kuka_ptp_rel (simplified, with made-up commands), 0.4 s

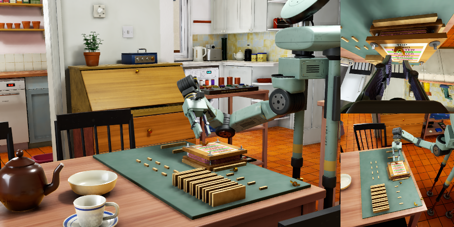R joints 62 62 -59 121 -67 93 -44, 602 93 869, -10 74 -66, -97 -21 -9, 27. Torso joints 544. Base. Camera 946 1600 1199, -14 -98 -16, -99 15 -2

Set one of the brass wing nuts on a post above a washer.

PTP_REL {A1 -5.91, A2 12.87, A3 -1.46, A4 1.26, A5 -4.03, A6 5.34, A7 -17.40}
